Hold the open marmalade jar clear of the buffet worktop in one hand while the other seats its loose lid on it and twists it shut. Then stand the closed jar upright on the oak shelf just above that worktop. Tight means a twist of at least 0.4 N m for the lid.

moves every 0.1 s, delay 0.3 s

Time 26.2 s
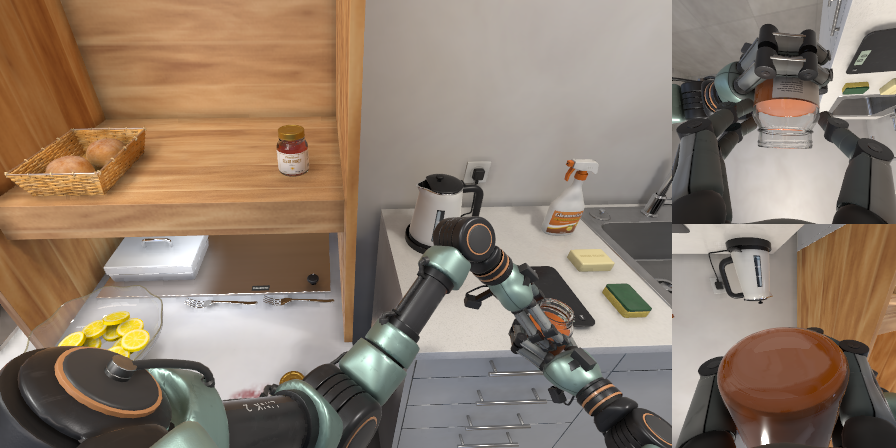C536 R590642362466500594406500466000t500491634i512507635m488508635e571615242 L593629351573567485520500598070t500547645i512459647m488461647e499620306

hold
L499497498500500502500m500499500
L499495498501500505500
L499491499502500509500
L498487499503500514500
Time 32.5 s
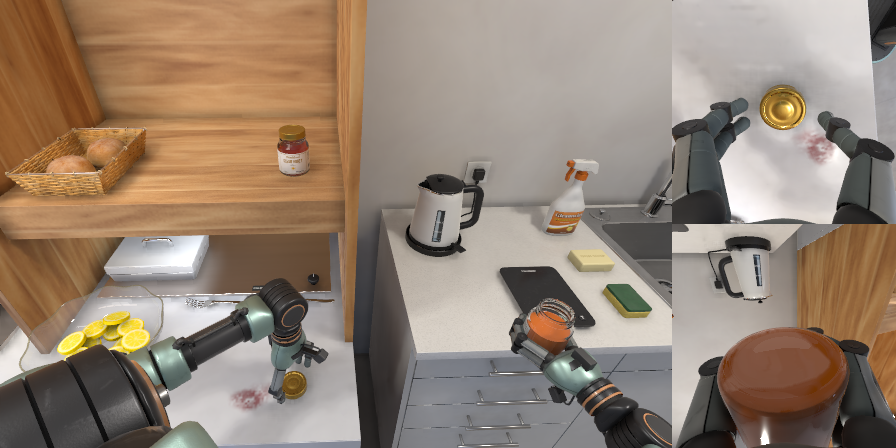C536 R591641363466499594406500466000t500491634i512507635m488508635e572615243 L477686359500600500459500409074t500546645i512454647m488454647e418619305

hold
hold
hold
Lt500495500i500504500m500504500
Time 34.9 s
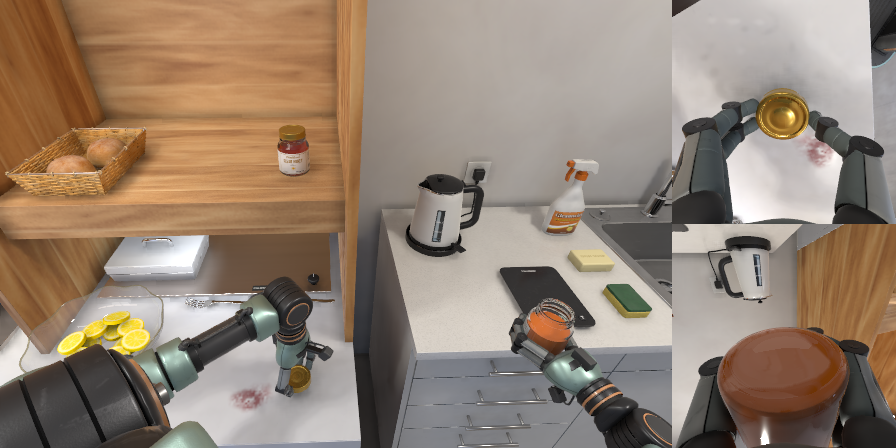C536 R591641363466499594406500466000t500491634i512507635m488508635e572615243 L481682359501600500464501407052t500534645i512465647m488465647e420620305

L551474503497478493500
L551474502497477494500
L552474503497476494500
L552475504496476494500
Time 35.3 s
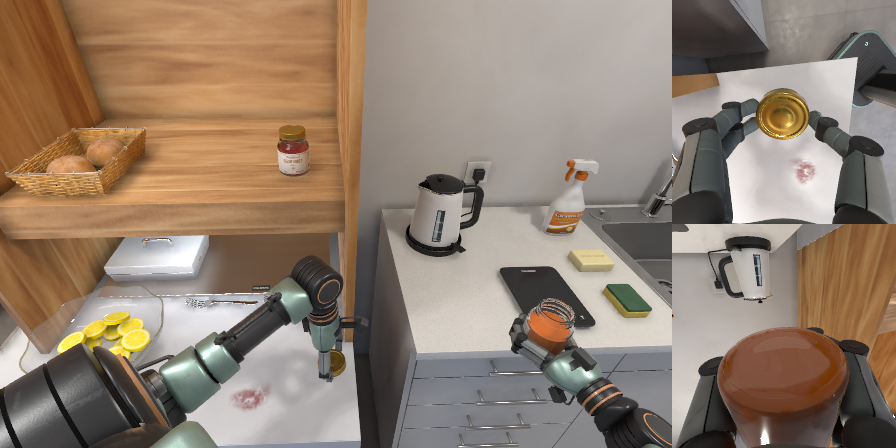C536 R591641363466499594406500466000t500491634i512507635m488508635e572615243 L501671361511599499492500400052t500534645i512465647m488465647e434626308

L551475506495476495500
L551473509496475496500
L549472511496476497500
L548470513496476497500
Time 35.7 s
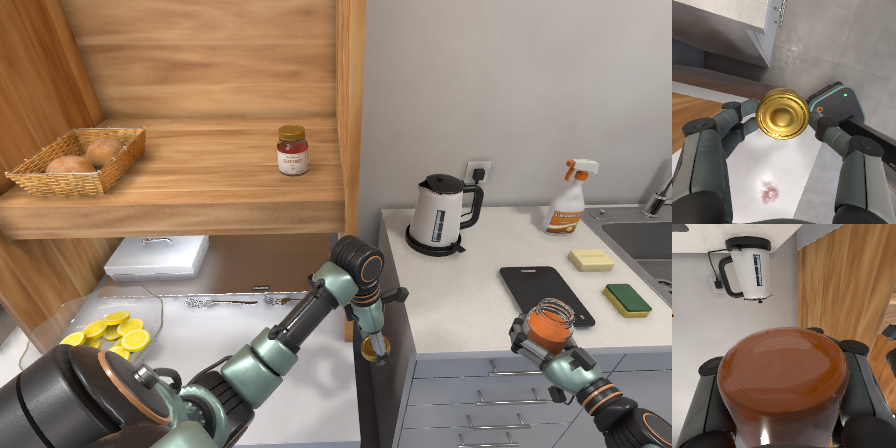C536 R591641363466499594406500466000t500491634i512507635m488508635e572615242 L524661363520598499528493404052t500534645i512465647m488465647e456630310

L544467514497477498500
L543463514498478499500
L541460514499479499500
L538459512499480499500
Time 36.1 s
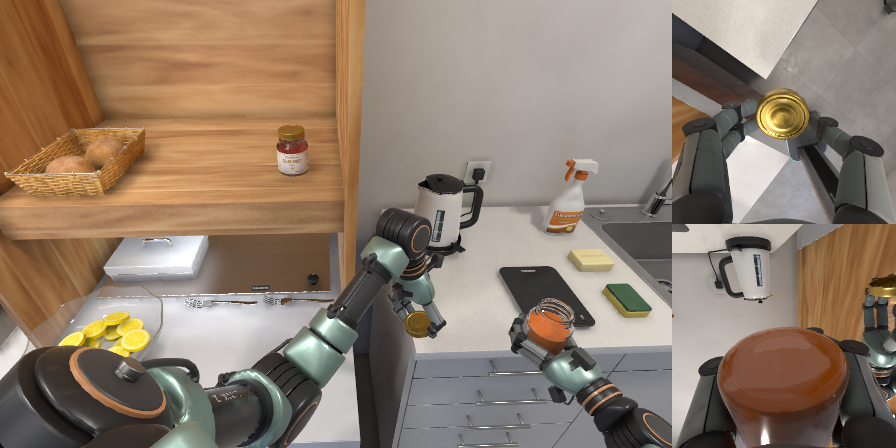C536 R590641363466499594406500466000t500491634i512507635m488508635e571615242 L545649369524597500559485421052t500534645i512465647m488465647e480625314

L538455509499480499500
L536453506499479500500
L535454500498478501500
L535455493497477502500
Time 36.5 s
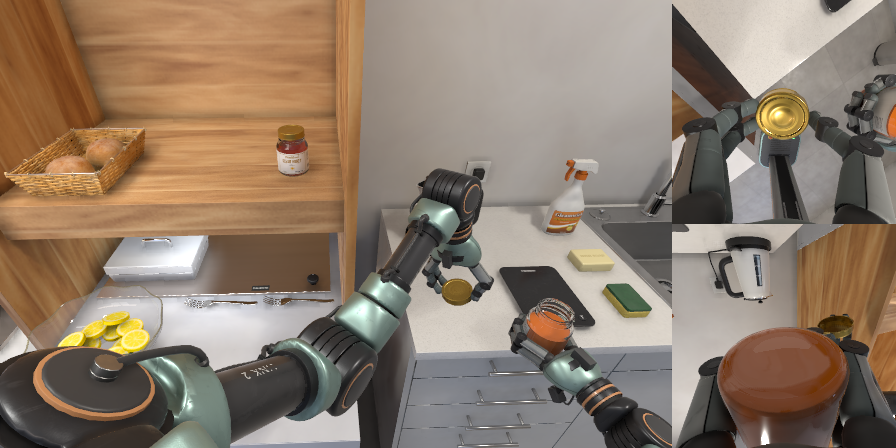C536 R590641362466499594406500466000t500491634i512507635m488508635e571615242 L563632376524597505581482444052t500534645i512465647m488465647e498611318

L534461483496475504500
L532470474495474505500
L529483464494474506500
L525494458494475507500
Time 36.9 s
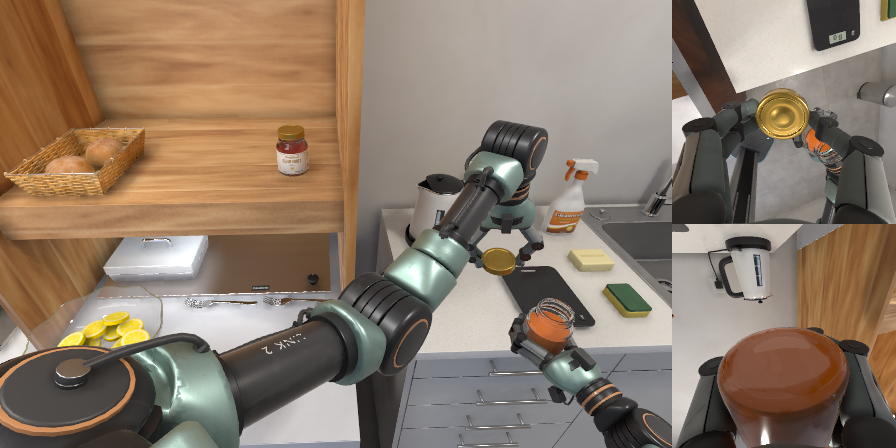C536 R590641362466499594406500466000t500491634i512507635m488508635e571615242 L579612375519598508595483475052t500534645i512465647m488465647e514592320

L518506459494478507500
L513514464495483507500
L506516477497489504500
L502515487498494502500
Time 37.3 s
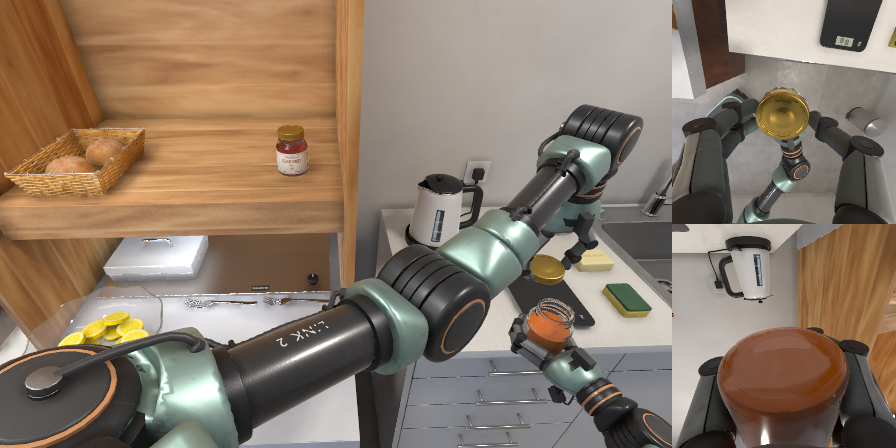C536 R590641362466499594406500466000t500491634i512507635m488508635e571615242 L591607360507600504599493514052t500534645i512465647m488465647e525576315

L499512494
L497507497
hold
hold
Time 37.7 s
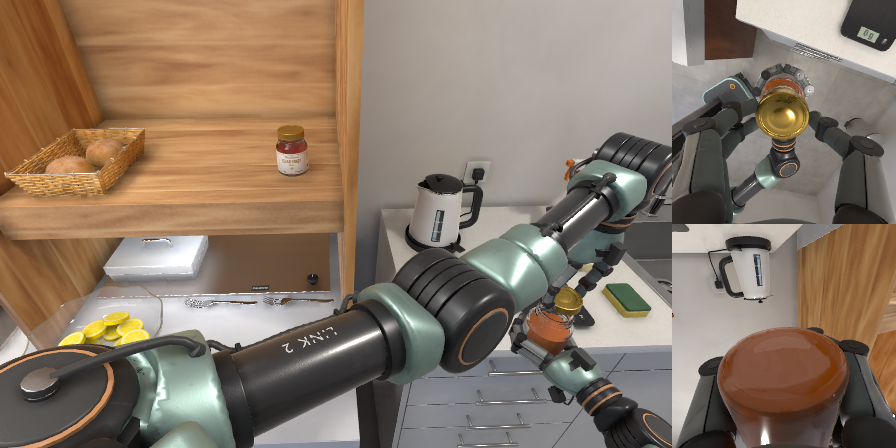C536 R590641362466499594406500466000t500491634i512507635m488508635e571615242 L595614352500600500596500528052t500534645i512465647m488465647e528574310

hold
hold
hold
hold
L496499498
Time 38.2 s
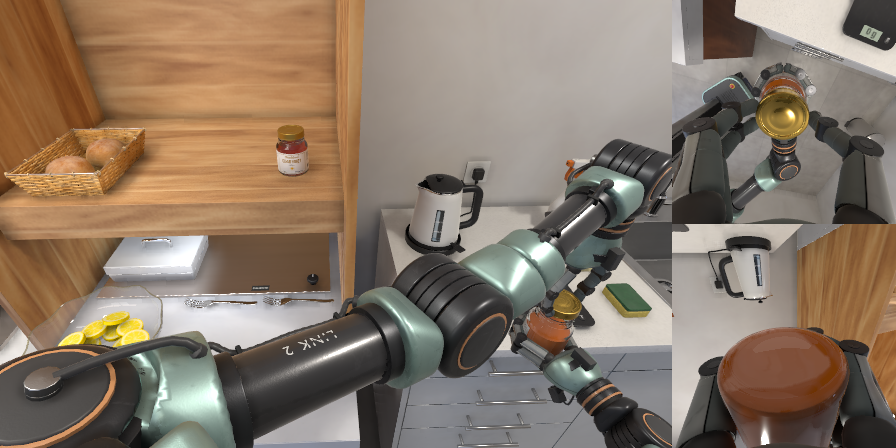C536 R590641362466499594406500466000t500491634i512507635m488508635e571615242 L594616352500600500596500528052t500534645i512465647m488465647e528575310

hold
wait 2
L498502497
L499505496
L499506495
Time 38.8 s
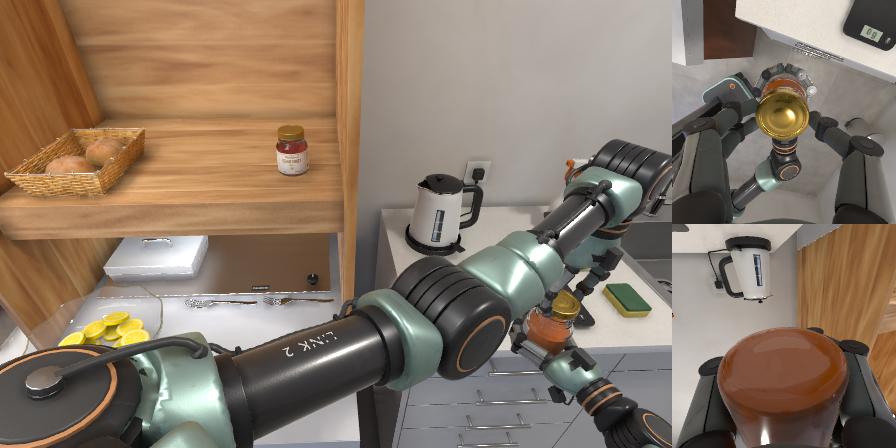C536 R590641362466499594406500466000t500491634i512507635m488508635e571615242 L594616352500600500596500528052t500534645i512465647m488465647e528576310

L498505495
L496503497
L495502498
L495502499
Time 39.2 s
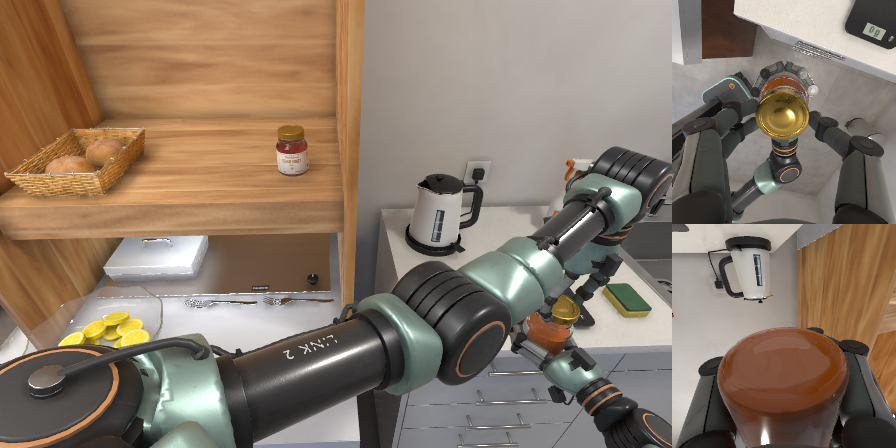C536 R590641362466499594406500466000t500491634i512507635m488508635e571615242 L594618351500600500596500528052t500534645i512465647m488465647e528577309

L495502501
L496502502
L498501503
L500501501
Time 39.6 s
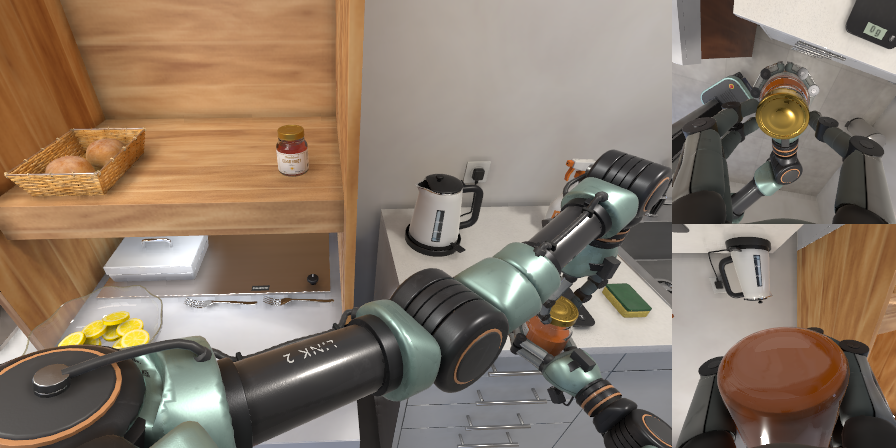C536 R590642362466499594406500466000t500491634i512507635m488508635e571615242 L594619351501600500596499528052t500534645i512465647m488465647e528579309

L502500498
L502498496
L501498494
L498498493
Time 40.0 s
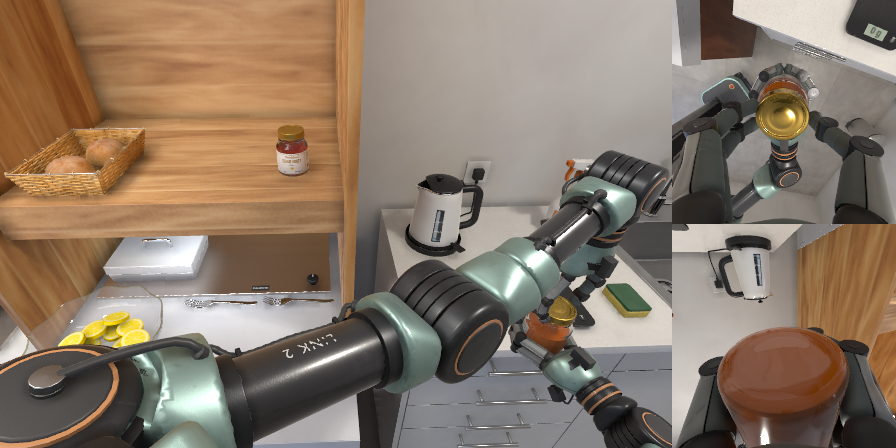C536 R590641363466499594406500466000t500491634i512507635m488508635e571615242 L594620352500600500596500528052t500534645i512465647m488465647e528577309

L496498493
L494499495
L494499497
L496499499
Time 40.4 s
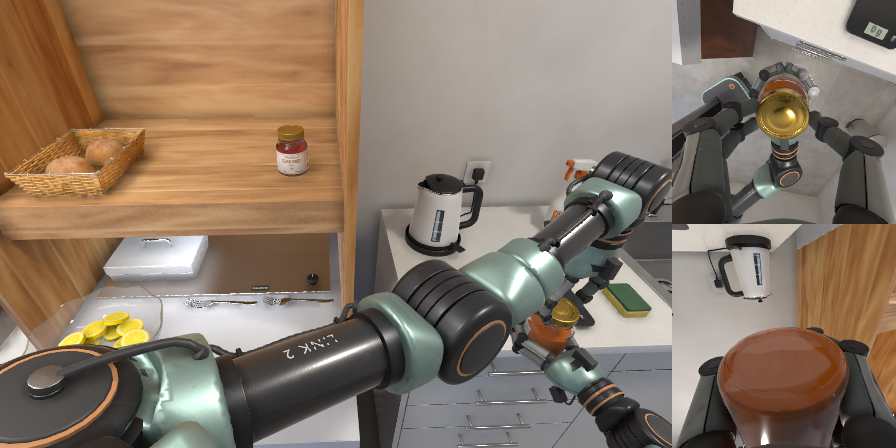C536 R590641362466499594406501466000t500491634i512507635m488508635e571615242 L595620351500600500596500528052t500534645i512466647m488465647e528577309

L499498500
hold
hold
hold
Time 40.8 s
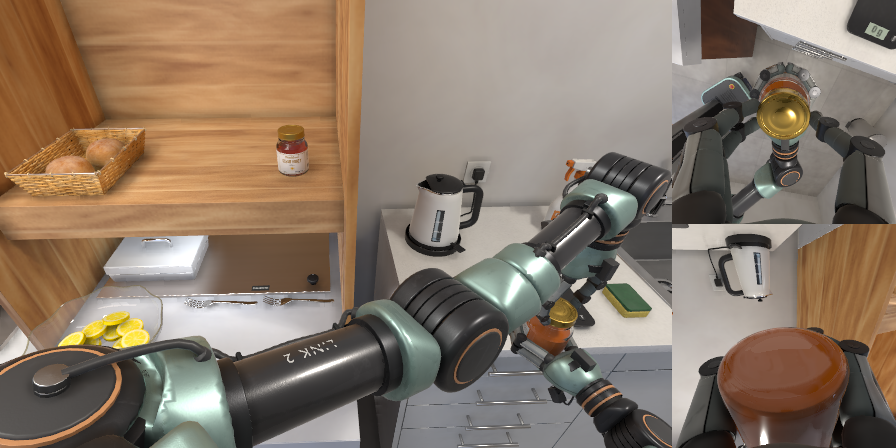C536 R590641362466498594406501466000t500491634i512507635m488508635e571615242 L594620351500600500596500528052t500535645i512466647m488466647e528579309

hold
L498498498500511500500
L498498498500524500500
L498498498500536499500
L498498497500545499500
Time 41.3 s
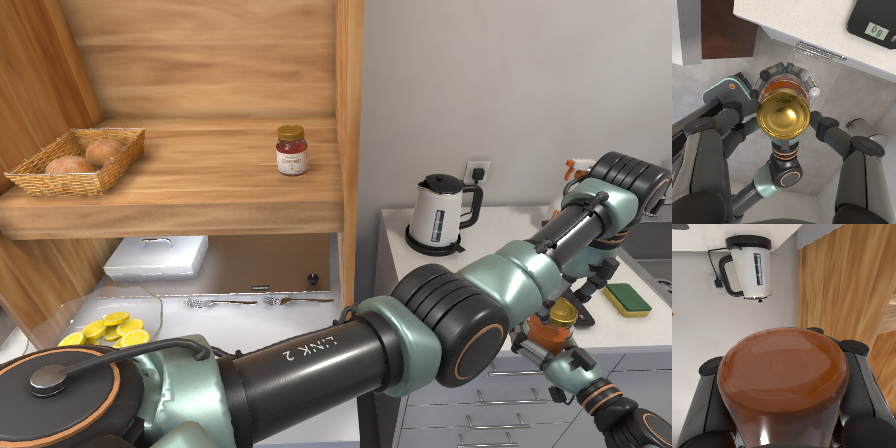C536 R590641362466499594406501466000t500491634i512507635m488508635e571615242 L594620351500600500596500528052t500535645i512466647m488466647e528578309

L498498497500549500500
L499498497500551500500
L499498497500549499500
L498498497500551499500
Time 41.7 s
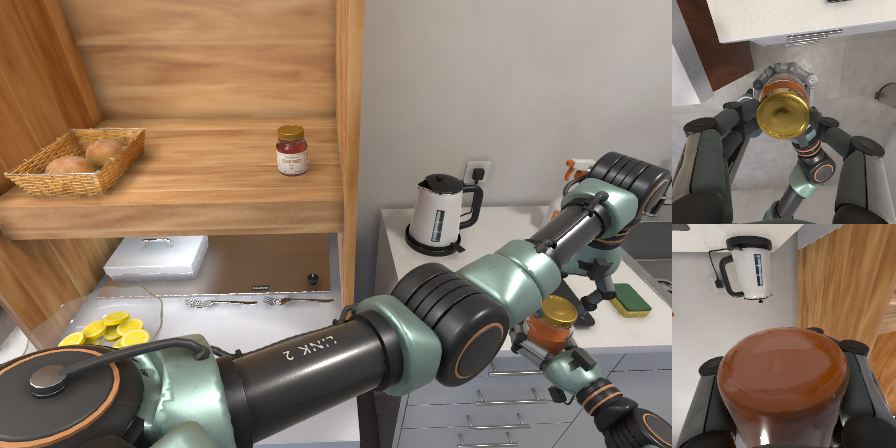C536 R590641362466499594406501466000t500491634i512507635m488508635e571615242 L594620351500600500598500478052t500535645i512466647m488466647e528578309

L498498496500549499500
L498498496499551500500
L497498496499551500500
L497498496499550499500
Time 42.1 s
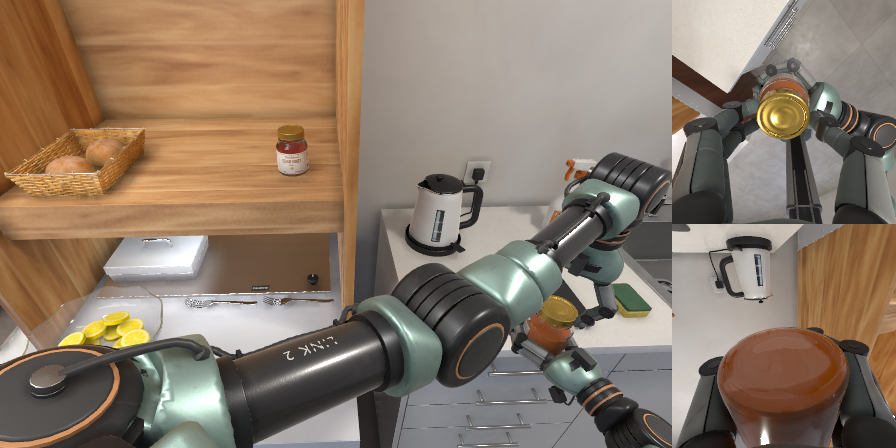C536 R590641362466499594406500466000t500491634i512507635m488508635e571615242 L594620351500600500557501418052t500535645i512466647m488466647e528578309

L497498496499550500500
L497498497499550500500
L497498497499551500500
L497498497499550500500
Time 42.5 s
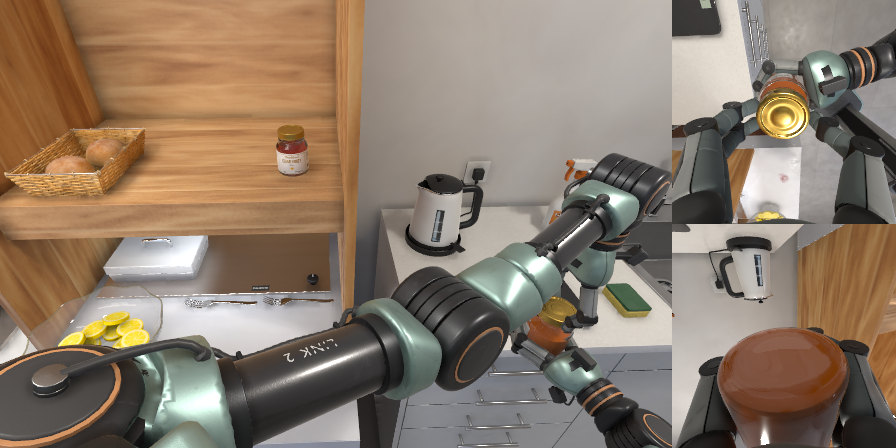C536 R590641362466499594406500466000t500491634i512507635m488508635e571615242 L594620351500600501485501401052t500535645i512466647m488466647e528579309

L497498497499549500500
L497498497499550500500
L496498497500550501500
L496498497500551501500
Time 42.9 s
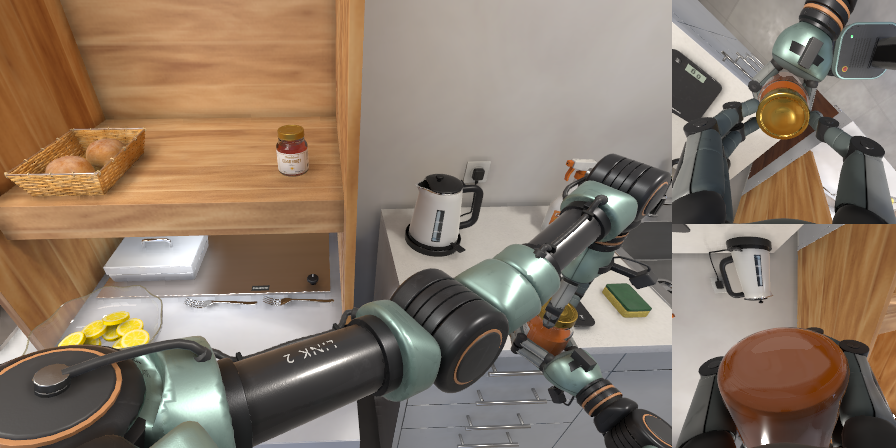C536 R590641362466499594406500466000t500491634i512507635m488508635e571615242 L594620351500600501421501438052t500535645i512466647m488466647e528580308

L497498497500550501500
L497498498500550501500
L497498498500550501500
L497498498500548501500
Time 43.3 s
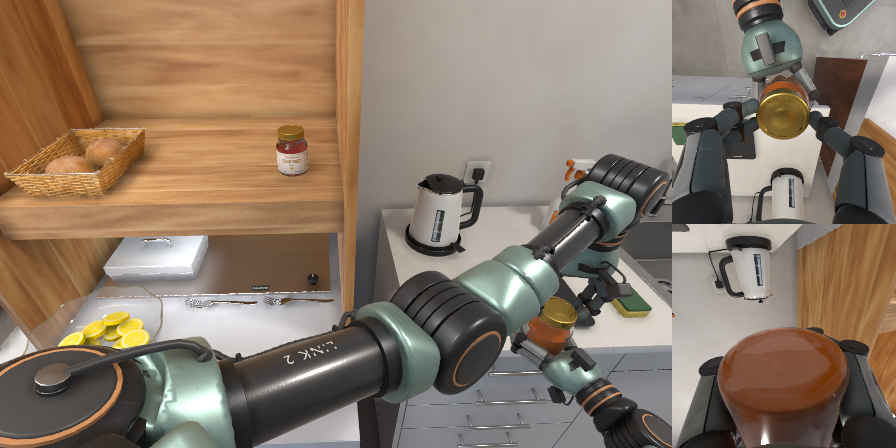C536 R590641362466499594406500466000t500491634i512507635m488508635e570615242 L594620351501600501400501508052t500535645i512466647m488466647e527580308

L497498498500541501500
L497498498500531501500
L497498498500517500500
hold
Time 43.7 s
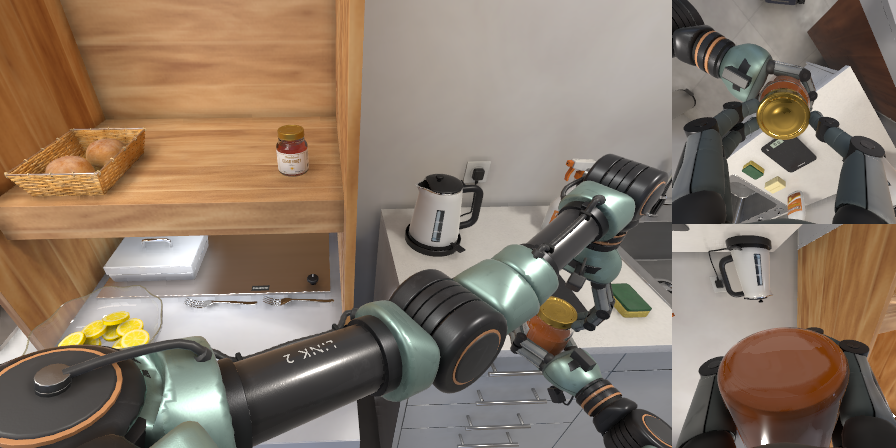C536 R590641362466499594406500466000t500491634i512507635m488508635e570615242 L594621351501600500432500573052t500535645i512466647m488466647e527580309

hold
hold
L497498497500514501500
L497498498500525501500
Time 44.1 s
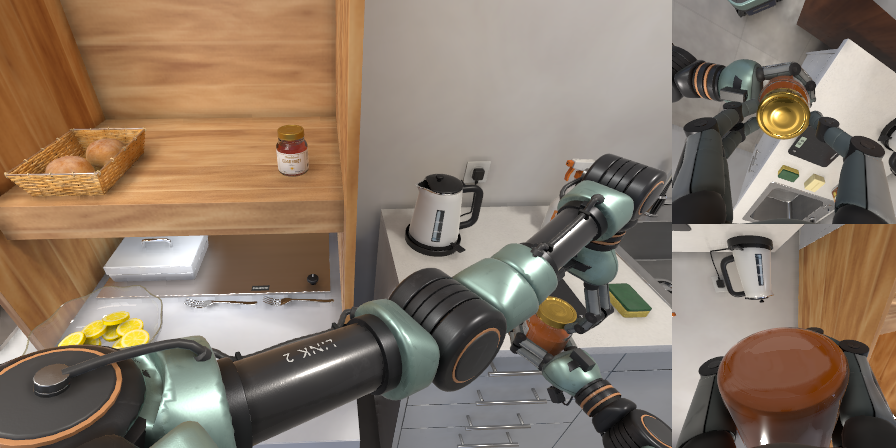C536 R590641362467499595405501467000t500491634i512507635m488508635e570616242 L594621351501600500455501589052t500535645i512466647m488466647e527580309

L497497498501519500500
L497497497501508500500
L497498497
hold
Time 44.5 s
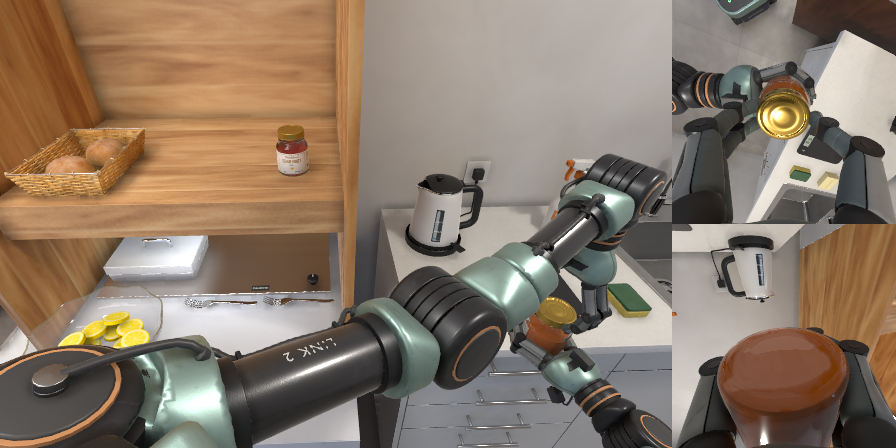C536 R590641363468499595405501468000t500491634i512507635m488508635e570616242 L594621351500600499471501596052t500535645i512466647m488466647e527579309

Lt500479495i500516496m500516496
Lt500493499i500506499m500506499
Lt500501500i500499500m500499500
Lt500502500i500498500m500498500
Lt500502500i500496500m500496500
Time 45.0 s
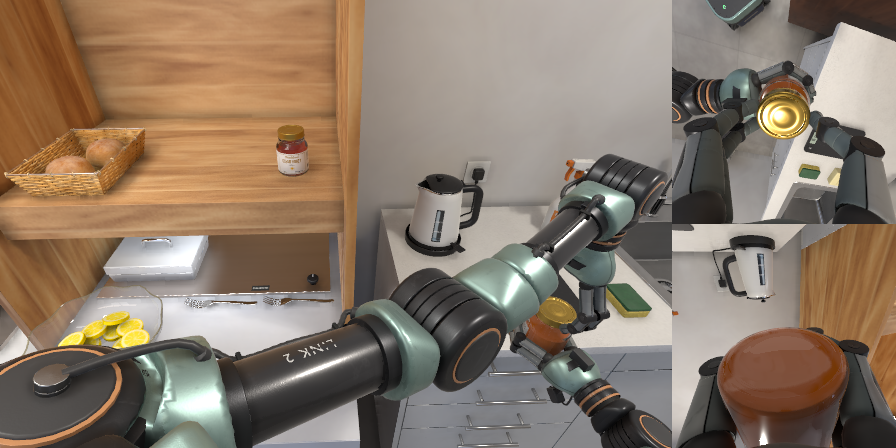C536 R590641363469499595405501469000t500491633i512507635m488508635e569616242 L594621351500600500476500597052t500535645i512466647m488466647e527580309

Lt500503500i500495500m500496500
Lt500504500i500495500m500495500
hold
Lm500498500
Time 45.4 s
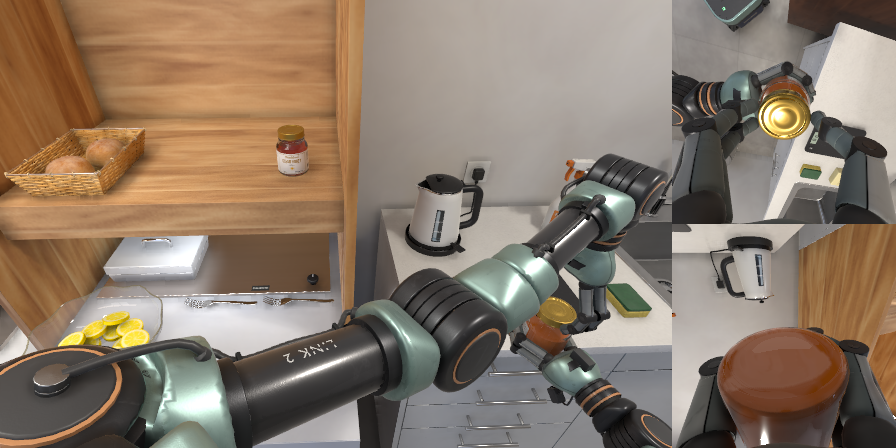C536 R590641362467499594406500467000t500491634i512507635m488508635e570615242 L594621351500600500477500597058t500539645i512464647m488464647e527580309

hold
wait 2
L498499498500491500500t500508500i500491500m500491500
L498499498500480500500t500512500i500488500m500488500
L498498498500468500500t500510500
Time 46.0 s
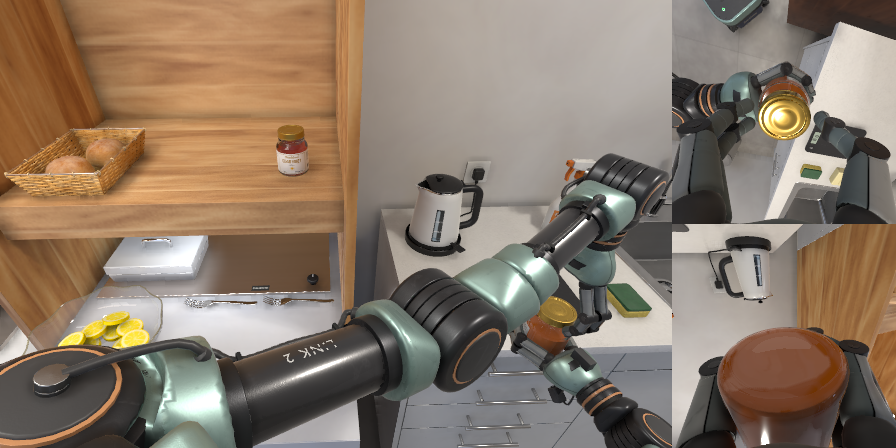C536 R590641362466499594406500466000t500491634i512507635m488508635e571615242 L594620351500600500478500597066t500542645i512459647m488459647e527580309

L497498498500459500500
L497499498500455500500
L497500498500455500500
L498499498500455500500i500499500
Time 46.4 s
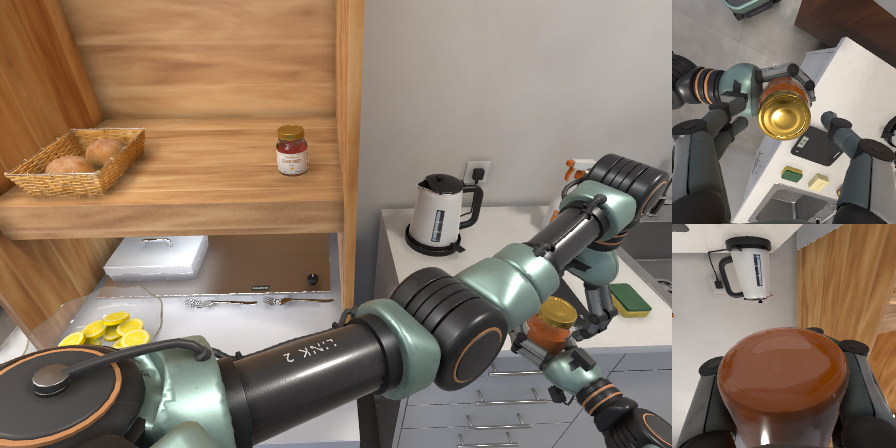C536 R590641362466499594406500466000t500491634i512507635m488508635e571615242 L594620351500600500452500588086t500552646i512450647m488449647e528579309

L498498498500455500500
L498498498501455500500
L498499498500455500500
L497499498495455499500
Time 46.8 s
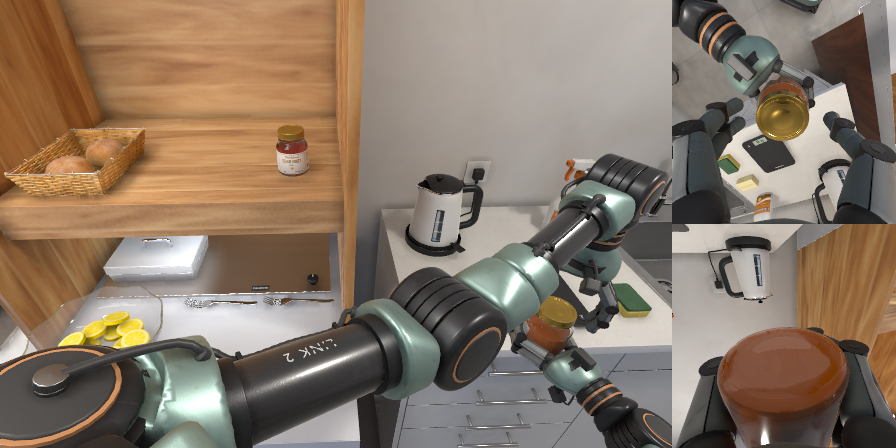C536 R590641362466499594406500466000t500491634i512507635m488508635e571615242 L594621351500600500408500538089t500554646i512448647m488448647e527579309

L497498500491456496500
L496499501485454490500
L495500500481456484500
L494502500481462481500
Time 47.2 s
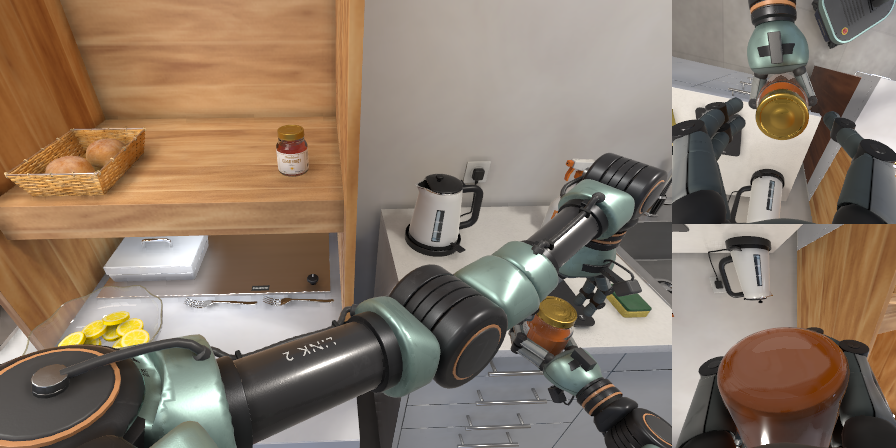C536 R590641363466499594406500466000t500491634i512507635m488508635e571615242 L594621351501600497404500472089t500554646i512447647m488448647e527578310

L495503499485469480500
L496505498487471478500
L497510497487473472500
L497514498489478468500
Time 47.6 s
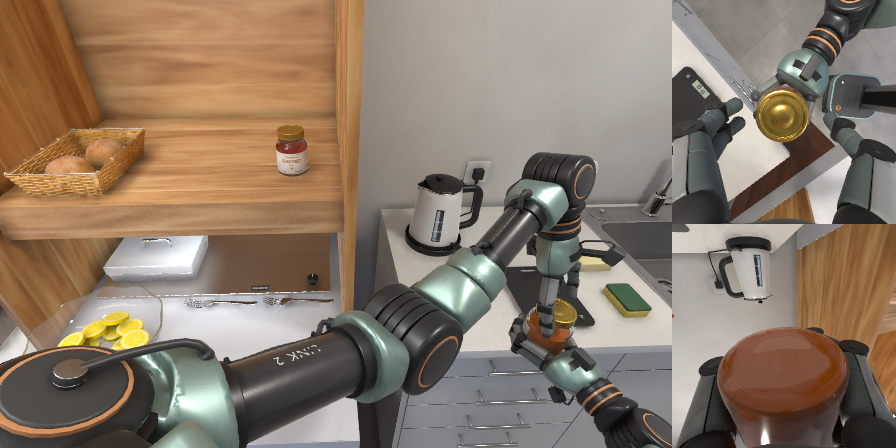C536 R590641362466499594406500466000t500491634i512507635m488508635e571615242 L593621351529594480441501420089t500554646i512447647m488448647e519593314

L497515499491487468500
L498514499493496472500
L498512500495499478500
L499507500498500486500
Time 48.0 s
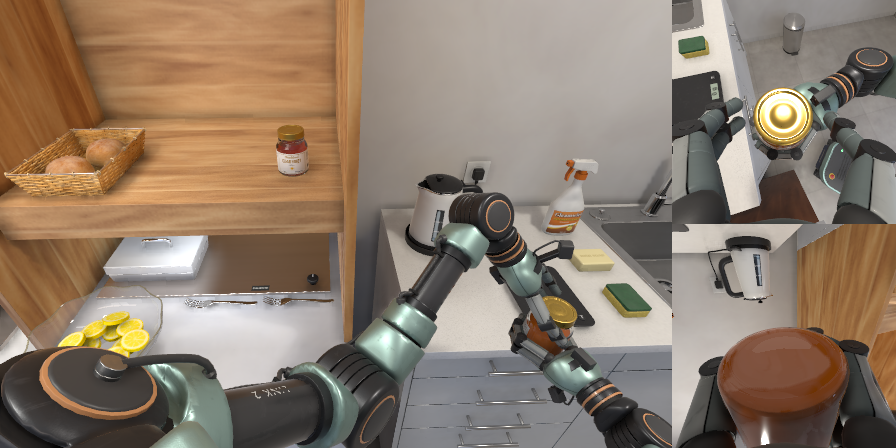C536 R590641362466499594406500466000t500491634i512507635m488508635e571615242 L593625351569570483476501403089t500554645i512447647m488448647e502617309

L500504499499500493500
hold
hold
hold
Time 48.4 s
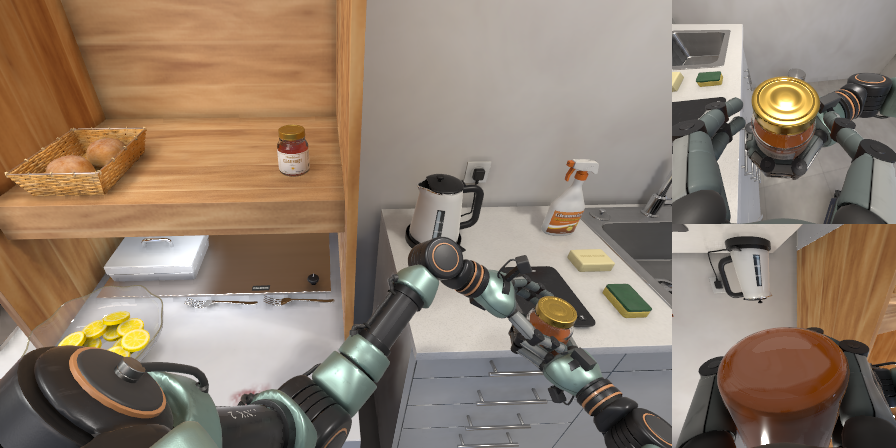C536 R590641362466499594406500466000t500491634i512507635m488508635e572615242 L593629352589542482480500402089t500554645i512447647m488448647e489626305

hold
hold
L500499498
L501499498
L501498498
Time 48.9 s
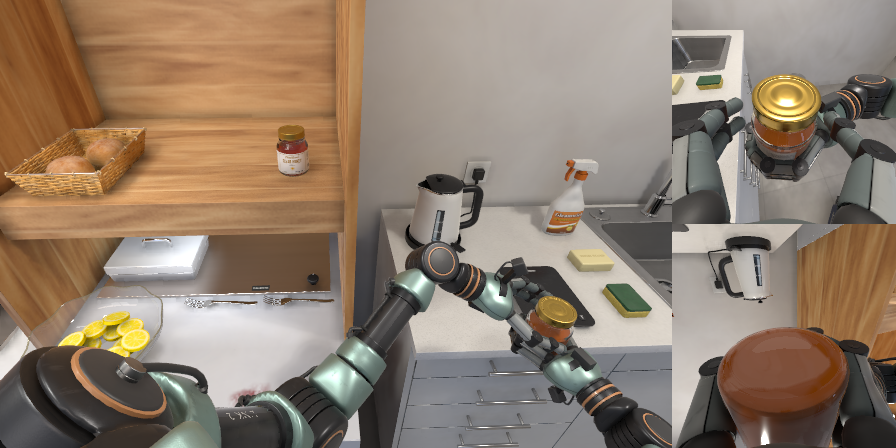C536 R590641363466499594406500466000t500491634i512507635m488508635e571615242 L593630352590541482480500402089t500554645i512447647m488448647e489627305

hold
hold
Lt500497500i500502500m500502500
Lt500489500i500510500m500510500
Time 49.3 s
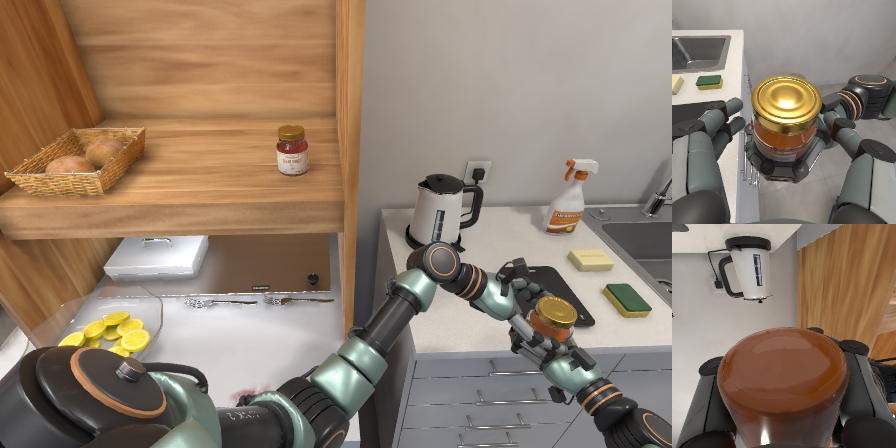C536 R590641363466499594406500466000t500491634i512507635m488508635e571615242 L594630352590541482480500402089t500554645i512447647m488448647e489626305

Lt500488500i500511500m500512500
Li500511500m500512500
Lt500495500i500512500m500512500
Lt500508500i500512500m500502500
Lt500499500i500503499m500505499
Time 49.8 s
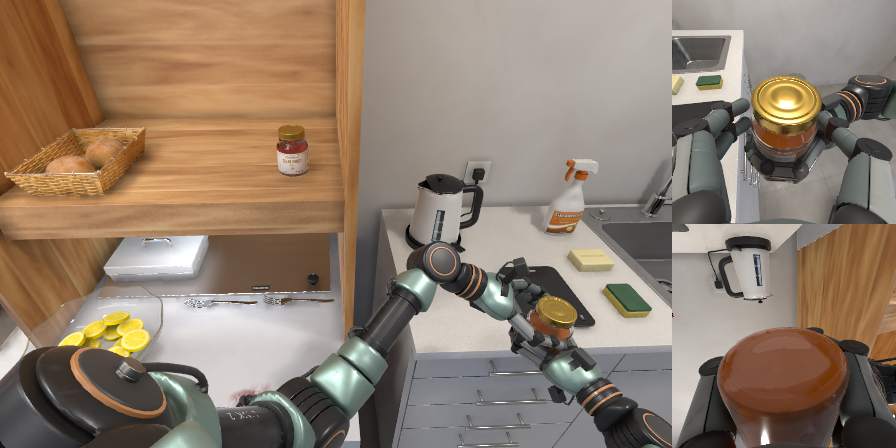C536 R590641362466499594406500466000t500491634i512507635m488508635e571615242 L594630352590541482480500402071t500544646i512456647m488457647e489626305

Lt500486498i500507498m500512498
Lt500474496i500515496m500520496
Li500516497m500520496
L499499498t500473495i500521496m500527495
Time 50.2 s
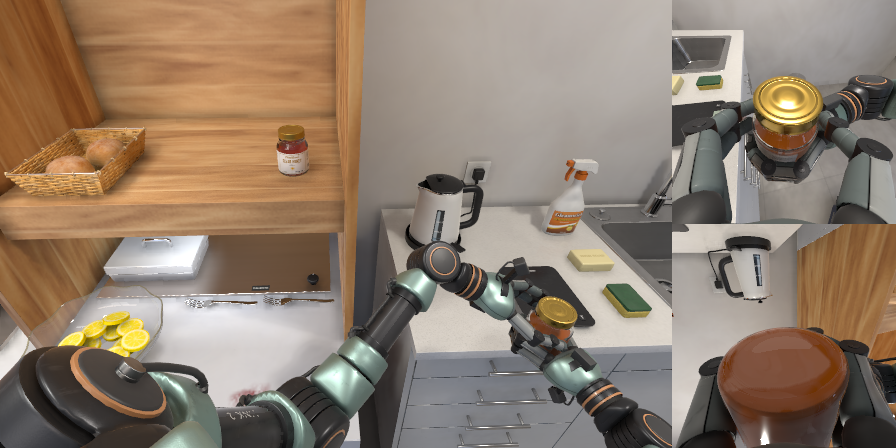C536 R590641362466499594406500466000t500491634i512507635m488508635e571615242 L594630352590541482480500402067t500546646i512464647m488460647e489626305

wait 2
Rt500494500i500511502m500511502
Rt500479505
Rt500479505i500516506m500516506
Rt500478504i500516505m500516505
Rt500473504i500516504m500516504
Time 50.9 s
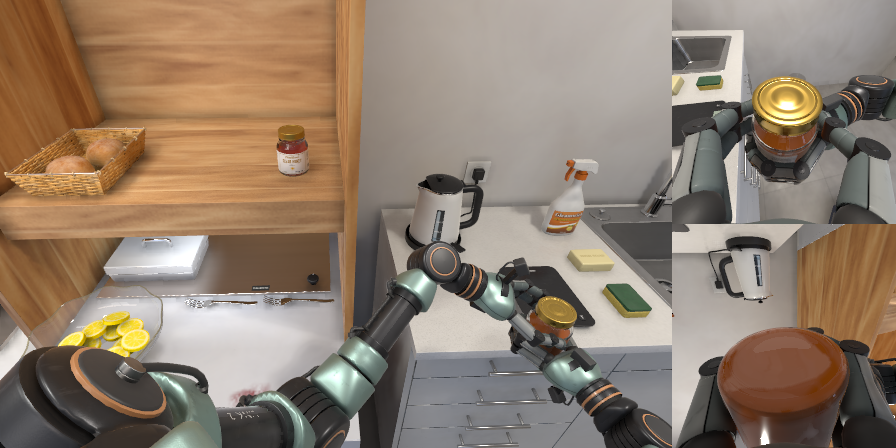C536 R590641362466499594406500466002t500490634i512509635m488510635e571615242 L594630352590541482480500402062t500543645i512466646m488461647e489626305

Rt500477505i500517503m500517503
Rt500483504i500517502m500517502
Rt500491503i500517501m500517501
Rt500496501i500518500m500518500
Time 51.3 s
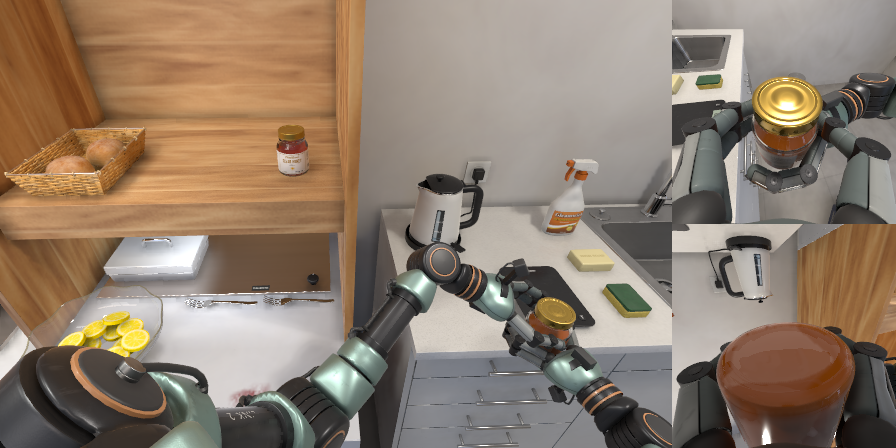C536 R590641363466499594406500466049t500462640i512528641m488529641e571615242 L594630352589541482480500402062t500543645i512466646m488461647e489626305

Rt500496501
Rt500495501i500506501m500506501
Rt500495501i500502502m500502502
Rt500495500
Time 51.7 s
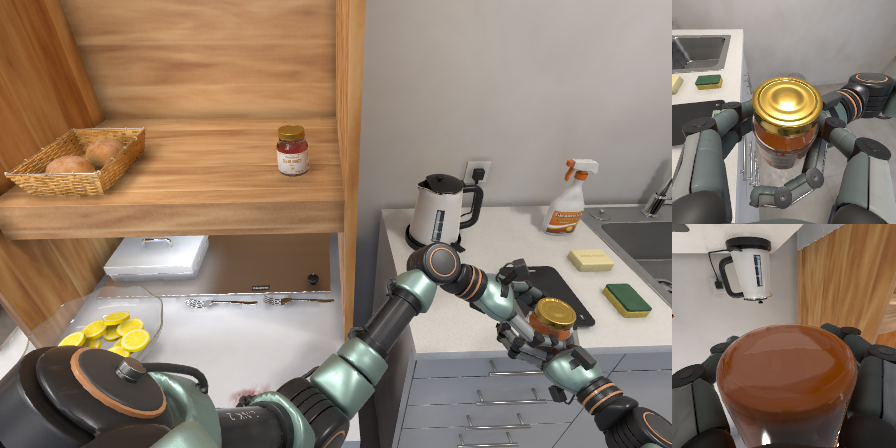C536 R590641363466500594406500466088t500444645i512549643m488549643e571615242 L594630352589541482480500402062t500543645i512466646m488462647e489626305

Rt500498500i500502502m500502502
Ri500503502m500503502
R498497497i500504501m500504501
hold
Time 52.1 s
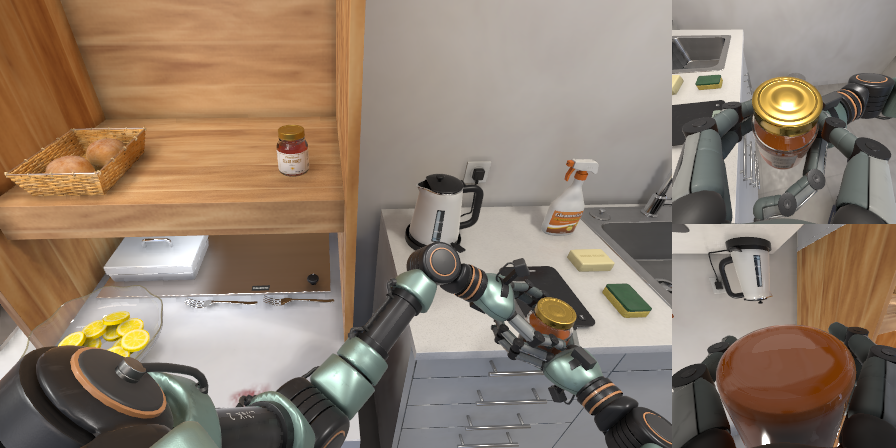C536 R590641363466500594406500466100t500439645i512556645m488556645e571615242 L594630352590541482480500402062t500543645i512466646m488462647e489626305

hold
Ri500501500
hold
L499495499
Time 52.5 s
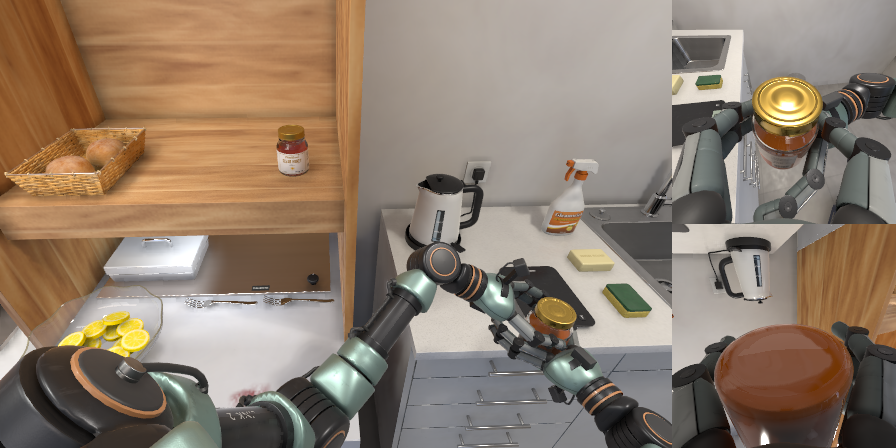C536 R590641362466500594406500466105t500438645i512560646m488560646e571615242 L594630352590541482480500402062t500543645i512466646m488462647e489626305

L499491500
L498485501
L497478503
L494471506500498500500
L490467509500495499500
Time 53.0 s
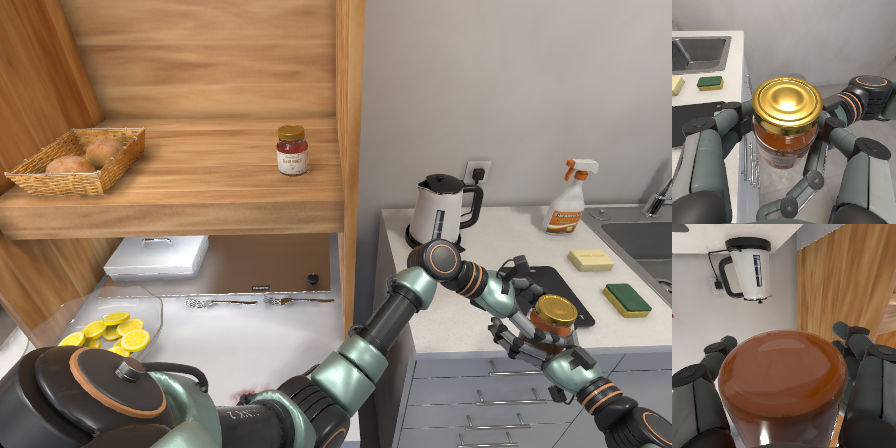C536 R590641363466500594406500466106t500438645i512560646m488561646e571615242 L594628352590541482480500402062t500543645i512466646m488462647e489626306

L485471510500492499500
L481474511500488498500
L476479512500484498500
L474482511500482498500
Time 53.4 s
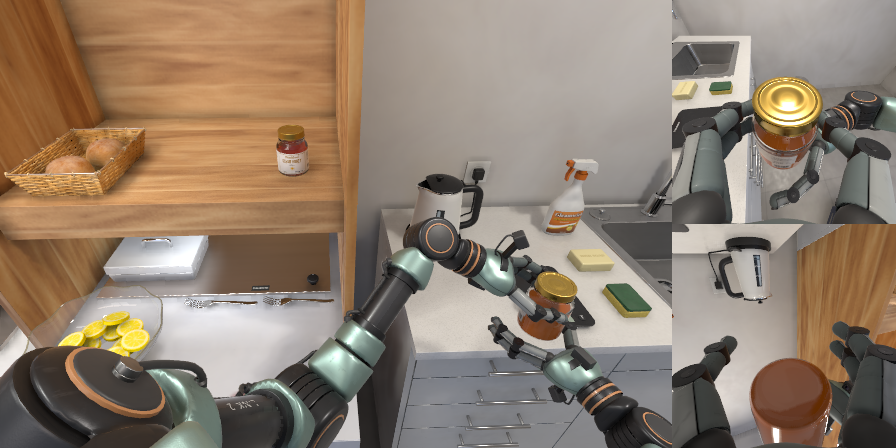C536 R590641362466500594406500466106t500438645i512560646m488561646e571615242 L591617356591540486485500401062t500543645i512466646m488462647e488624309

L473486510500481499500
L472489508501481499500
L471493507501482500500
L471497505500482500500
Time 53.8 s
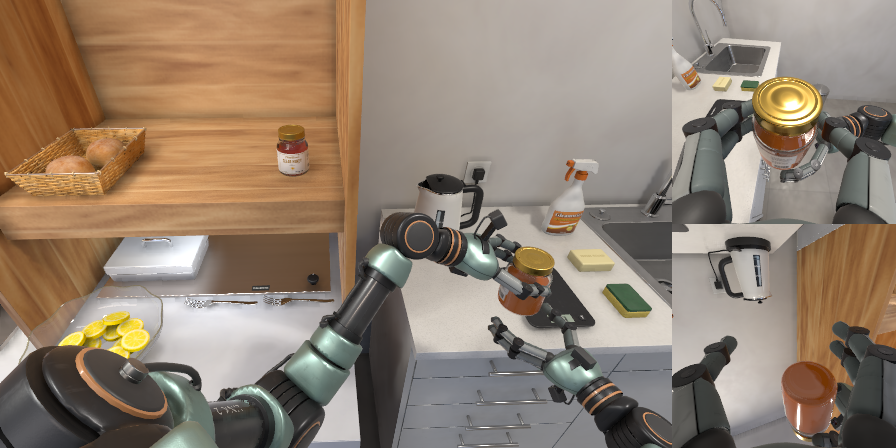C536 R590641362466500594406500466106t500438645i512560646m488561646e571615242 L581609362592538509509500400062t500543645i512466646m488462647e481628308

L470500504500481500500
L468504502500481501500
L468506501499482501500
L467508499499482501500
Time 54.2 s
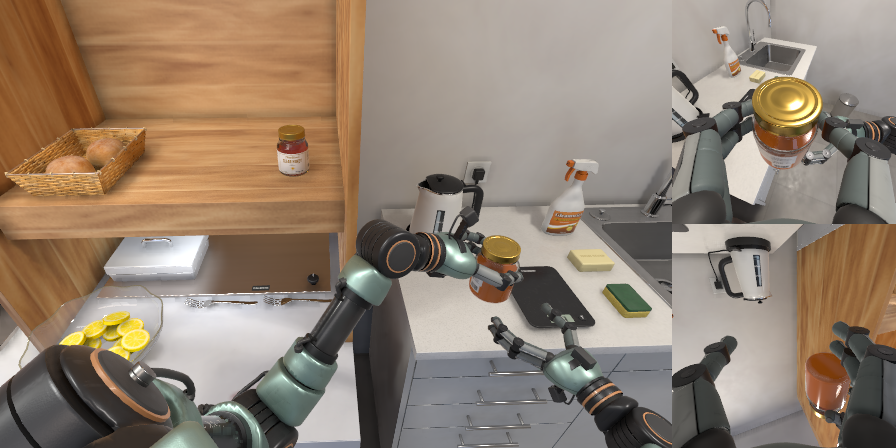C536 R590641363466500594406500466106t500438645i512560646m488561646e571615242 L568607366586538534537500407062t500543645i512466646m488462647e472632304

L467510498499481502500
L466512498499481502500
L466513497499481501500
L465513496499481501500
